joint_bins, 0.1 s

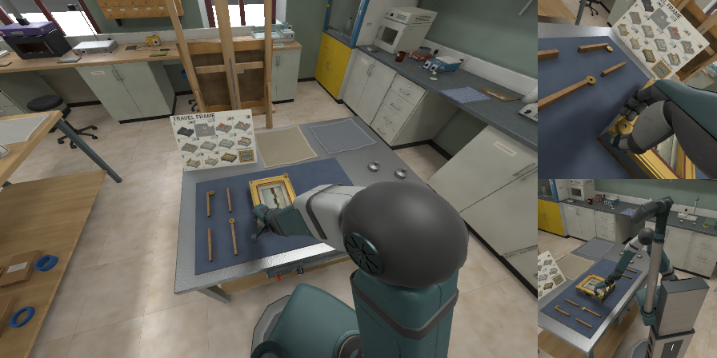R joints -65 25 132 -14 6, 242 434 92, -5 4 -100, 50 87 1, 35, tips 15 22 124, 24 72 126, 6 72 125. Torso joints 690. Base. Head 36 51. Camera 2 218 776, 51 37 -78, 59 -81 0

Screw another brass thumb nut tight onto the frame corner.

126 128 128 126 109 93 128 128 128 128 128 128 128 128 128 128 128 128 128 128 128
